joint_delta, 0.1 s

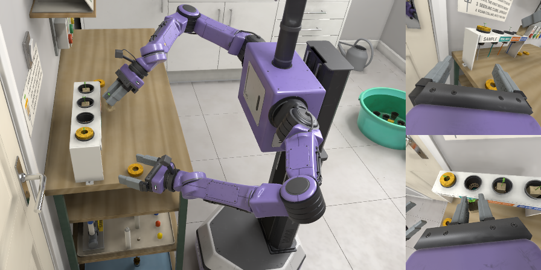R joints 106 36 83 105 42 67 42, 616 -37 207, 73 28 -63, 36 -93 0, 25. L joints 110 76 43 124 129 -30 -32, 555 203 108, 84 -53 -11, -53 -85 0, 94. Torso joints 675. Base. Camera 556 1084 961, -18 -76 -63, -98 17 8

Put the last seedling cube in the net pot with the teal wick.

R490460504429520481474499 L499500500499497500503500 B500500500
